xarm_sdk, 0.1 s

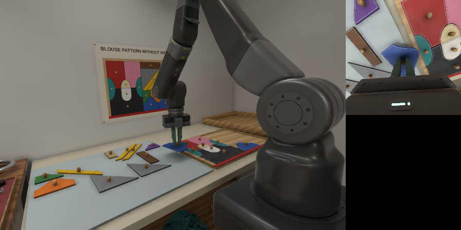R 520 -20 872, 0 0 -100, -32 -95 0, 12. Base. Camera -90 387 1128, 83 -53 -18, -55 -84 -4
arm.set_servo_cartesian([520.0, -19.6, 871.6, -179.7, 0.0, -18.9])
arm.set_gripper_position(92)
base.move(0.0, 0.0, 0.0)

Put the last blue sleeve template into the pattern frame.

arm.set_servo_cartesian([505.5, -76.0, 875.0, -179.8, 0.0, -8.4])
arm.set_gripper_position(0)
